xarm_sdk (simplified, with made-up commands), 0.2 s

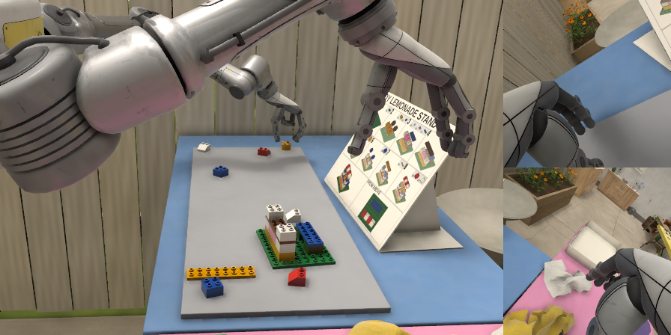R 689 -398 352, 0 0 -100, 100 0 0, 104, tips 9 -10 133, 25 112 135, 7 113 135, -11 113 131. L 695 544 81, -1 -1 -100, -98 -19 1, 42, tips 14 -22 134, 26 -80 135, 6 -80 135, -11 -43 71. Base. Camera 447 -998 538, 9 94 -34, 100 -8 2
right.set_servo_cartesian([688.9, -398.2, 352.3, -179.9, 0.0, 90.0])
right.set_gripper_position(850)
right.move_thumb(8.8, -10.0, 133.1)
right.move_index(24.9, 112.3, 134.9)
right.move_middle(6.5, 112.7, 135.3)
right.move_ring(-11.4, 113.1, 131.3)
left.set_servo_cartesian([695.0, 544.3, 81.1, 179.5, -0.2, -79.0])
left.set_gripper_position(340)
left.move_thumb(13.9, -22.1, 134.4)
left.move_index(25.8, -79.7, 135.4)
left.move_middle(6.5, -79.8, 134.9)
left.move_ring(-10.6, -43.3, 70.9)
base.move(0.0, 0.0, 0.0)

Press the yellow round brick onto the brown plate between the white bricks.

right.set_servo_cartesian([689.0, -398.3, 352.0, -179.9, -0.1, 90.0])
left.set_servo_cartesian([703.5, 602.5, 73.4, 179.9, 0.0, -78.6])
left.move_thumb(13.7, -21.6, 133.9)
left.move_index(25.8, -80.2, 135.4)
left.move_middle(6.5, -80.3, 134.9)
left.move_ring(-10.7, -43.7, 70.4)
